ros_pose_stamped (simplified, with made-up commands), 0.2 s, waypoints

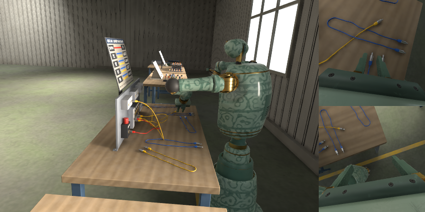R 387 -324 1068, 38 15 -91, 38 -93 1, 110. L 450 61 926, 39 -44 -81, -75 -66 0, 28. Base. Camera -351 1580 1429, 53 -81 -27, -83 -56 4
right_pose: {position: {x: 0.3870, y: -0.3239, z: 1.0677}, orientation: {x: -0.960, y: -0.188, z: -0.206, w: 0.037}}
right_gripper: {position: 0.1100}
left_pose: {position: {x: 0.4496, y: 0.0611, z: 0.9258}, orientation: {x: 0.867, y: -0.391, z: 0.282, w: 0.128}}
left_gripper: {position: 0.0277}
base: {forward: 0.0000, left: 0.0000, turn_left: 0.000}

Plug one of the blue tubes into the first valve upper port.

right_pose: {position: {x: 0.3869, y: -0.3238, z: 1.0678}, orientation: {x: -0.960, y: -0.188, z: -0.206, w: 0.038}}
left_pose: {position: {x: 0.4484, y: 0.0592, z: 0.9216}, orientation: {x: 0.863, y: -0.400, z: 0.279, w: 0.131}}
base: {forward: 0.0002, left: 0.0001, turn_left: 0.000}
